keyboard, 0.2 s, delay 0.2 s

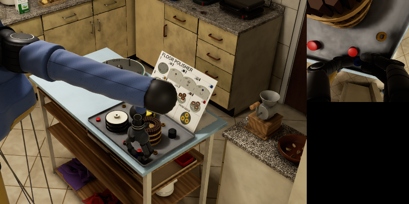R -60 1382 1486, 0 100 0, 81 0 -59, 17, tips 0 -23 159, 15 15 160, -15 19 160. Base. Camera 1393, 0 58 81, 100 -1 0

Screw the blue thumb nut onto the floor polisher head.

> x17
